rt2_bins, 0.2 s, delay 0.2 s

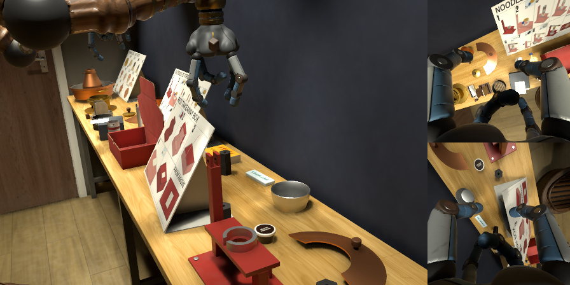R 612 -612 326, 0 0 -100, -8 100 0, 14, tips 0 -60 178, 45 0 179, 0 -26 114, -45 0 179. L 822 296 384, 40 -10 -91, 7 -99 15, 14, tips 0 60 179, 85 0 179, 0 26 115, -85 0 179. Base. Camera -56 -1379 566, 61 72 -34, 75 -66 -6

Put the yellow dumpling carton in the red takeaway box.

0 128 128 128 128 128 128 236 128 128 128 128 128 128 128 128 128 128 128 128 126 118 131 126 129 120 235 128 128 128 128 128 128 128 128 128 128 128 128 128 128 128
